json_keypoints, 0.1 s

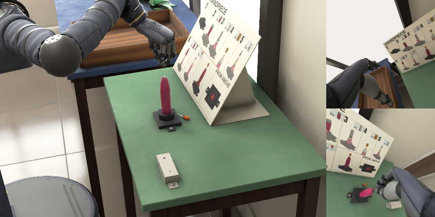R 450 -378 200, 0 0 -100, 82 -57 0, 0, tips 15 42 124, 23 50 125, 6 50 125, -10 41 60, -21 40 54. L 508 -24 334, 0 0 -100, -100 0 0, 96, tips 15 12 123, 21 -106 124, 4 -106 125, -13 -107 122, -28 -104 102. Base. Camera -37 -1609 822, 31 80 -51, 92 -39 -6
{"right": {"points": [450.2, -377.3, 319.9, 442.2, -372.0, 199.9, 458.7, -383.4, 200.0], "thumb": [14.9, 42.0, 124.1], "index": [23.5, 50.4, 125.2], "middle": [6.1, 50.3, 124.9], "ring": [-9.7, 41.0, 60.1], "little": [-21.4, 40.2, 54.4]}, "left": {"points": [508.0, -23.6, 453.8, 449.9, -23.5, 333.8, 565.9, -23.5, 333.8], "thumb": [15.1, 12.0, 123.1], "index": [21.1, -105.7, 124.2], "middle": [4.0, -106.2, 125.3], "ring": [-12.5, -106.9, 121.6], "little": [-28.1, -104.4, 102.2]}, "base": [0.0, 0.0, 0.000]}

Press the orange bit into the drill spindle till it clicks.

{"right": {"points": [450.4, -377.4, 317.0, 442.4, -372.2, 197.0, 458.8, -383.6, 197.1], "thumb": [15.1, 45.7, 122.9], "index": [22.7, 47.6, 124.1], "middle": [6.0, 47.7, 124.0], "ring": [-9.8, 41.3, 60.0], "little": [-21.0, 39.7, 54.7]}, "left": {"points": [508.0, -23.4, 453.8, 449.9, -23.4, 333.8, 565.9, -23.3, 333.8]}}
